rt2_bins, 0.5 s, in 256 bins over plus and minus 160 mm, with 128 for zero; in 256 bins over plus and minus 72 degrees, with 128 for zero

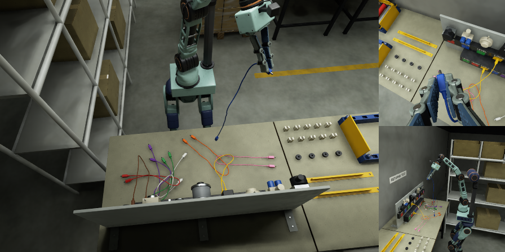R 468 236 650, 41 33 -85, 64 -77 0, 13. Base. Camera 993 -42 1164, -53 2 -85, 9 100 -3

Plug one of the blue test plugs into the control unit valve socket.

0 131 187 109 127 130 129 255 128 128 128
